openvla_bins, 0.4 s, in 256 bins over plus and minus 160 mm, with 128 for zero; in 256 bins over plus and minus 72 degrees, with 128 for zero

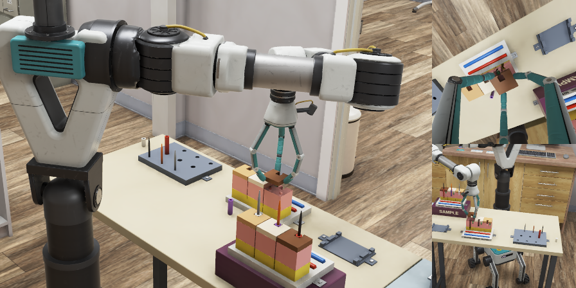R 149 78 1673, -4 90 43, -21 41 -89, 50, tips 0 -32 199, 26 16 198, -29 16 199. Base. Camera 902, 3 -90 -42

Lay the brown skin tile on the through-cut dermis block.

130 136 130 127 130 129 52 128 128 128 128 128 128 128 128 128 128 128 128
